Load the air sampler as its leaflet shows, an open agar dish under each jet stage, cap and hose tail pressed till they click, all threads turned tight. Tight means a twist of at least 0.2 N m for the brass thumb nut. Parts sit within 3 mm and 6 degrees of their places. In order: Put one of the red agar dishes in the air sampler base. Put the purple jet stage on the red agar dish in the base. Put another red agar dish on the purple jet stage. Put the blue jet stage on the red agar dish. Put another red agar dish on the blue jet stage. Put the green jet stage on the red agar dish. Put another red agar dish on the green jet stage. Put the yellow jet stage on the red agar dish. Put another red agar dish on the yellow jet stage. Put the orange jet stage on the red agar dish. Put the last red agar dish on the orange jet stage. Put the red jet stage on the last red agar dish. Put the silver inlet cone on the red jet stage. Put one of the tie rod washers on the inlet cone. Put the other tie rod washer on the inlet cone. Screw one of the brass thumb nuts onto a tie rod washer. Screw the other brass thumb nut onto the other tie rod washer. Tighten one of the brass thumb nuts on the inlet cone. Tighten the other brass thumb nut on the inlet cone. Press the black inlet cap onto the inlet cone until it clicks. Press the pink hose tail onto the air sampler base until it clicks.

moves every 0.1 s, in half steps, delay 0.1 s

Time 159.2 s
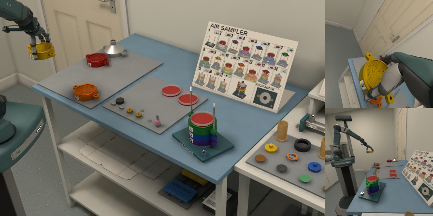C534 R354708672500600500513500599096t515493624i522609622m504609623e344612566

B504500498
B511500494
B520500490
B529500485
B537499481
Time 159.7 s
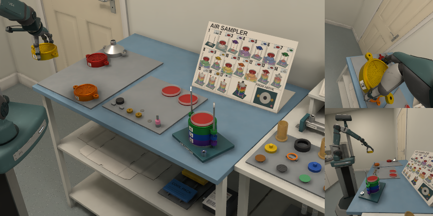C534 R362708670500600500515500599096t515493624i522609622m504609623e352612564

B544499477
B550499476
B556499473
B561498469
B566498467
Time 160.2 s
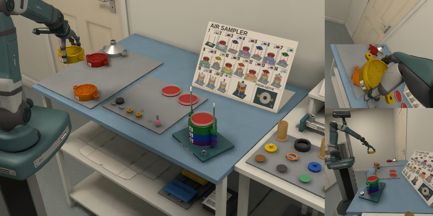C534 R396708658500600500524500597096t515493624i522609622m504609623e378612553

B570498466
R501498498 B572498465
Rt502534501i497475505 B573497463
B573497464
B573498465
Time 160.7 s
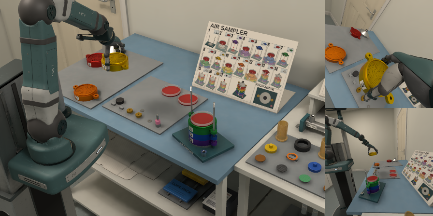C534 R445708636500600500537500593096t515493624i522609622m504609623e413612533

B571498467
B569498465
B566498466
B561498470
B555498473
